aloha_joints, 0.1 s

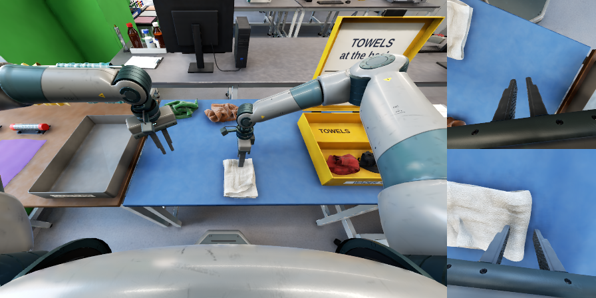R joints 92 22 -120 106 -90 62 -8, 508 -82 26, -12 0 -99, 99 -1 -12, 50. L joints 96 49 -98 132 -89 85 -68, 458 214 191, 0 0 -100, -49 87 0, 20. Torso joints 737. Base. Head 0 54. Camera 129 1 652, 58 0 -82, 0 -100 0
[1.680, 0.855, -1.709, 2.295, -1.559, 1.482, -1.191, 0.16, 1.601, 0.386, -2.091, 1.850, -1.563, 1.083, -0.139, 0.39, 0.737, 0.000, 0.000, 0.000, 0.000, 0.949]

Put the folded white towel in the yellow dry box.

[1.680, 0.855, -1.709, 2.295, -1.559, 1.482, -1.191, 0.16, 1.598, 0.384, -2.092, 1.847, -1.565, 1.081, -0.138, 0.39, 0.737, 0.000, 0.000, 0.000, 0.001, 0.949]
